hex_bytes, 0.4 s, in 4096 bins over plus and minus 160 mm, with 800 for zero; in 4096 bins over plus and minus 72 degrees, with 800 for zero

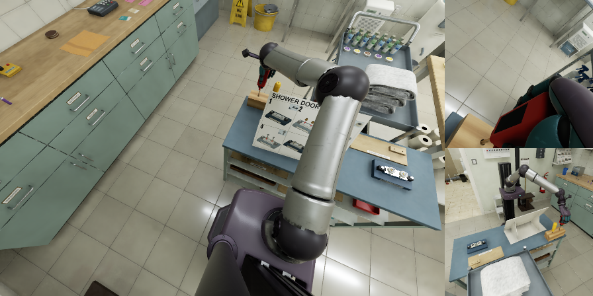R 210 605 703, 0 100 0, 39 0 92, 36, tips 15 22 124, 20 74 125, 4 73 125, -13 70 121, -28 69 110. Base. Camera 1581, 0 90 44, 100 0 0

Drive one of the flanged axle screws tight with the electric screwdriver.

7617FD36D80280D86DC5E800800800800800800800800800800800800800800800800800800
